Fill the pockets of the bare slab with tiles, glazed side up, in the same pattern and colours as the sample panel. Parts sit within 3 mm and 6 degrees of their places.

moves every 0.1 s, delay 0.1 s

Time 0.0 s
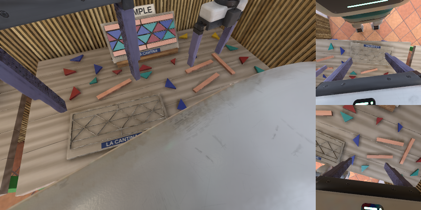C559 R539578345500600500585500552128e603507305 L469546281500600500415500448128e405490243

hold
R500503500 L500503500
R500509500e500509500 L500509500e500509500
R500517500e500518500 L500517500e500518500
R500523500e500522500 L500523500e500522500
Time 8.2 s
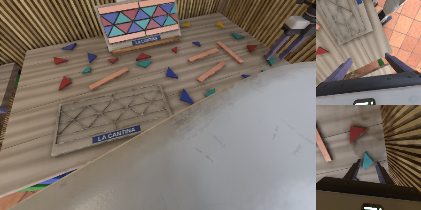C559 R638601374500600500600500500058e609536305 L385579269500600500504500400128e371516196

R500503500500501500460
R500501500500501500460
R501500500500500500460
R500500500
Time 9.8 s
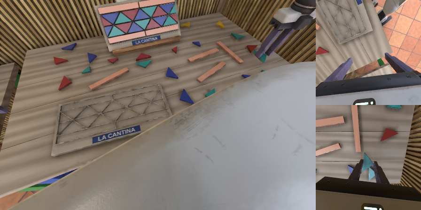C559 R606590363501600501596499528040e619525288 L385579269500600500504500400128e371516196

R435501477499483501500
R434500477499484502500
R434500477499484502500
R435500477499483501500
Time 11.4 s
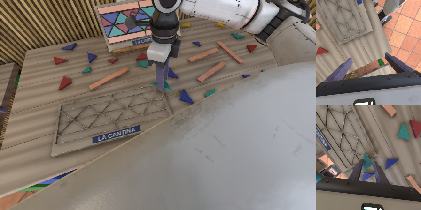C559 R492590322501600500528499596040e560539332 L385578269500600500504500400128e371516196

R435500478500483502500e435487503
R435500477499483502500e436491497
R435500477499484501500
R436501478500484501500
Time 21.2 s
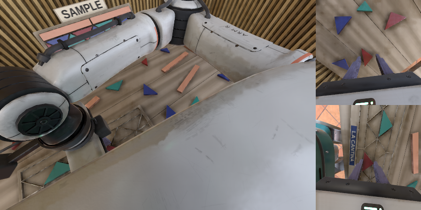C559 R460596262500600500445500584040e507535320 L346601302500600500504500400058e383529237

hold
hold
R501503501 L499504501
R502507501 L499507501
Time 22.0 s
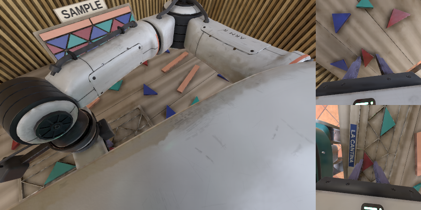C559 R461599262500600500445500583040e508537321 L346603302500600500504500400058e383531237

R500500500500499500508 L500500500500500500460
L500500500500500500460
L500500500500500500460
L500500500500500500490
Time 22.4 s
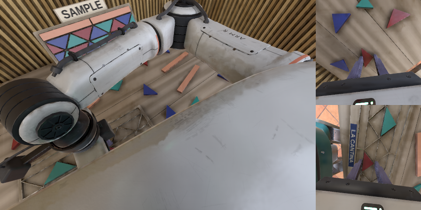C559 R461600262500600500444500583048e508537321 L346603302500600500504500400041e383531237

L500500500500500500490
R500498500 L501498500500500500490
R500490503 L503487499500499500500
R501482509500498500496 L507474496500498500500
R504481522500493500500 L518472491500497500500
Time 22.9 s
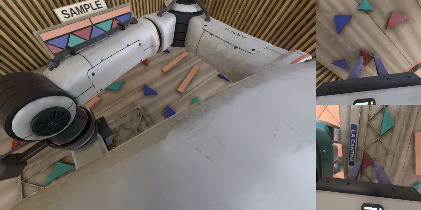C559 R461595264500600500443500582048e509535322 L347597302499600500505500400041e382527235

R506484535500489500500 L529477486500495499500
R508489547500486500500 L539485481500493499500
R509494557501483500500 L547492476500492499500
R510498562501481500500 L551497474499491499500e490490468
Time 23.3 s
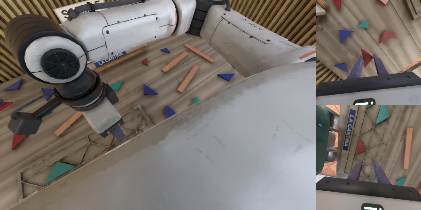C559 R464590281500600500430500571044e519533327 L361591295499600501513501401041e376522223

R511500563500481500500 L552499474499491498500e494490475
R511500563500481500500 L553500474499491498500e495495479
R510500563501481500500 L553501474499490499500e496497482
R510500562501481500500 L552501474499490499500
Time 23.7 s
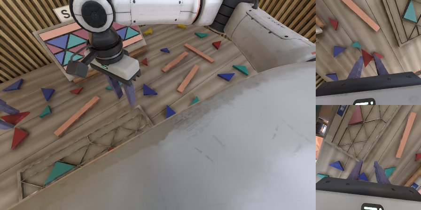C559 R468590308500600499412500548044e537534332 L383590284499600501527501404041e372518210

R510500563501481500500 L552501474499491499500
R510500563501480500500 L552500474499491499500
R510500563501480500500e510494501 L552500474499490499500
R509501563501481500500 L552501475500490498500
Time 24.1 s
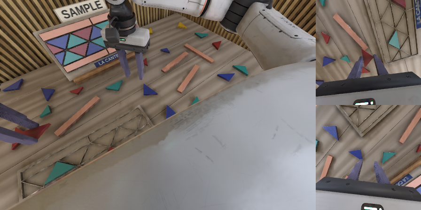C559 R474590340500600499401501517044e547533333 L409590271499600500542501409041e372516206

R509502563502481501500 L552502475500491499500e504490509
R509509558502482501500 L549505477499492499500
R508515552502484500500 L543508479499493499500
R504521536501489500500 L531511485499495499500
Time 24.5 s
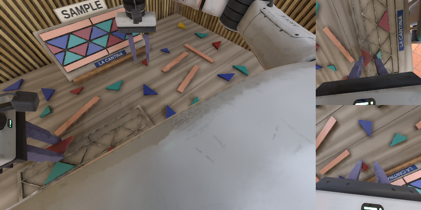C559 R478594365500600499400500491044e545534333 L429592261499600500553501415041e374513212

R501523519501494500500 L516513492500497499500
R499517507 L507509498
L502504499
R499501500
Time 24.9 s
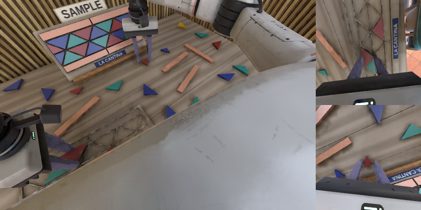C559 R478601370500600499401500485044e543537333 L434596259500600500555500417041e375514215

L500500500
hold
R500503500500499500500 L500502501
R499506500500498500500 L499506501500499500500
R499507500 L499507500
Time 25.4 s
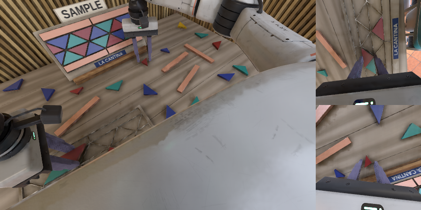C559 R478602370500600500401500484044e543537333 L434597259500600500555500417041e374515215

R499504500 L500505500
R500502500 L500503500
R500501500500500500460 L500502500500500500510
R500500500500500500460 L500501500500500500507
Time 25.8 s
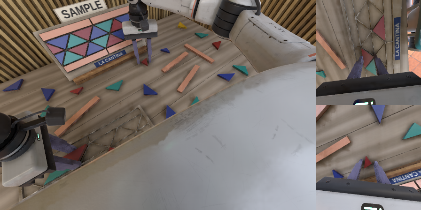C559 R478603370500600500401500484044e543538333 L434599259500600500556500417041e374516216

R500500500500500500460
hold
R500500500500500500490
R500500500500500500490
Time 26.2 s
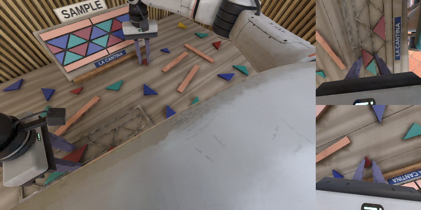C559 R478603370500600500401500484026e543538333 L434599259500600500556500417050e374516216

R500499500500500500490 L500499500
R501490497500501500500 L499493502500501500500
R501477493500504500500 L496484505500503500510
R502471478500514500500 L487481516500510500500
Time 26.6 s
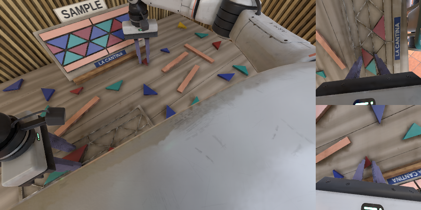C559 R478600369500600500401500485026e544536333 L433597260500600500555500416048e374514215

R503474460500525500500e521490501 L476483529500519500500
R505483447500534500500e523493501 L468489540500526500500
R506492438499539500500e520498500 L464495545500530500500e503503511
R506497434498541499500e515501499 L462498548500532500500e504503515
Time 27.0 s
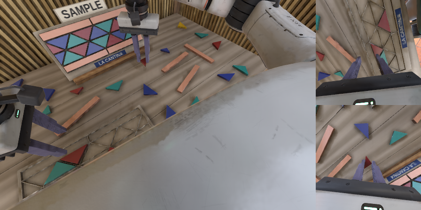C559 R480590351499600502403499526026e554533333 L422590274500600500527500404058e375515216

R506499433498542500500 L460500549500532501500e506505520
R506501434498542500500 L461501548501532501500e508508524
R506501435498541499500 L462501548501531501500e510507525
R506501436498541499500 L462501547501531501500
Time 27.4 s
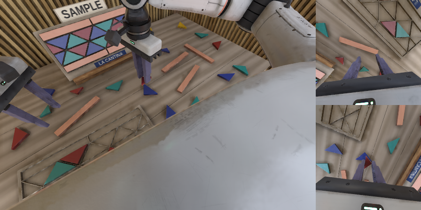C559 R482590322499600501437498578026e556534333 L405590294501600499479499402058e378518226

R506502436498541500500 L462503547501531501500
R505503438498539500500 L464506546501530501500
R505506444499535500500 L467511542501527501500
R504509451499531500500 L471517536501523501500
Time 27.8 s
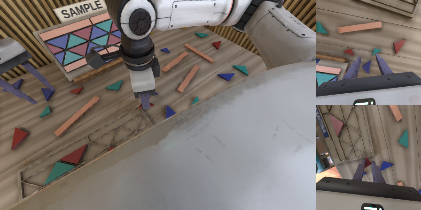C559 R485591298499600501485499599026e550534333 L391591312501600499442500419058e384521238

R502512466498521500500 L481521525502516502500
R501513481498511499500 L490522514502508502500
R500508492 L495515506501503502500
hold
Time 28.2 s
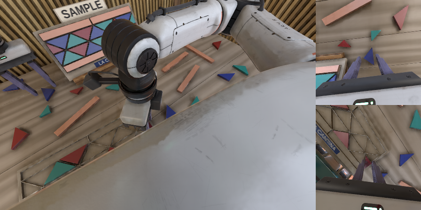C559 R486596283500600500519500598026e542536332 L382600323501600500424500435058e394529249

hold
L500500500
R500501500 L500501500500500500500
R501504500500501500500 L500504500
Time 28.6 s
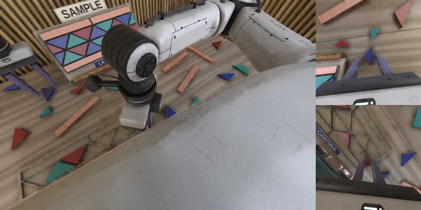C559 R486596283500600500519500598026e542536333 L382600323500600500423500436058e394529249

R501507500 L500507500
R500508500 L500507501
R500507500 L500504501
R500505500
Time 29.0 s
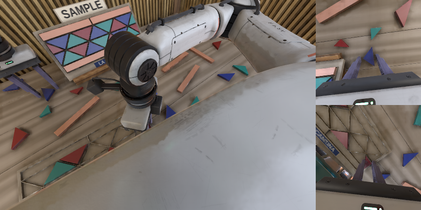C559 R486598283500600500520500598026e542538332 L382603324500600500423500436058e394530250

R500502500500500501510 L500500500500500500460
R500500500500500500508 L500500500500500500460
L500500500500500500460
hold
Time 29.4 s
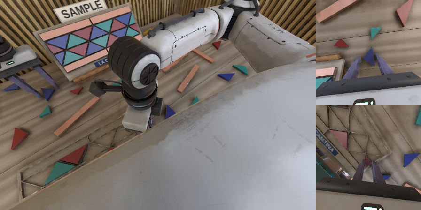C559 R486600283500600500520500598026e542538332 L382603324500600500423500436058e394530250

L500500500500500500460
L501500500500500500490
R500499500 L501499500500499500490
R501491503500499500500e505491502 L502488498500498500490
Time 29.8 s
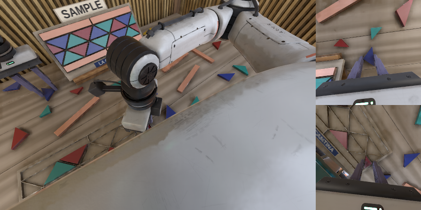C559 R486600283500600500520500598034e542538332 L382603324500600500423500436041e394530250

R503482508500497500505 L505475495500497500500
R508479521500493500500 L515470486500490500500
R513482536500488500500 L526475475500482499500
R517489549500484500500 L535484467500477499500e477482469
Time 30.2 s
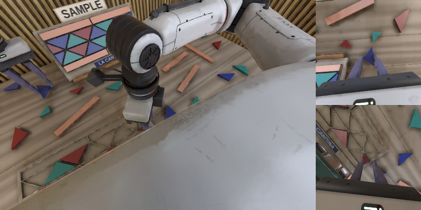C559 R489592290500600500512500599034e552533333 L387593319499600500431500427041e387523242

R520495556500482500500 L540492462499473499500e481485471
R521498559500481500500 L542498460499472499500e485489475
R521500559501480500500 L542500460499472499500
R521501559501480500500 L542500460499471499500
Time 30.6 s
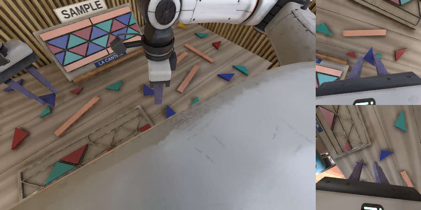C559 R497590314500600499484501599039e572534330 L404590303499600501465501406041e380518230

R521501560501480500500 L542500460499471499500
R521500560501480500500 L542500460499471499500
R521500560502481500500 L543501460499472499500e499490493
R520502560502481500500 L543501461499472499500e501488496
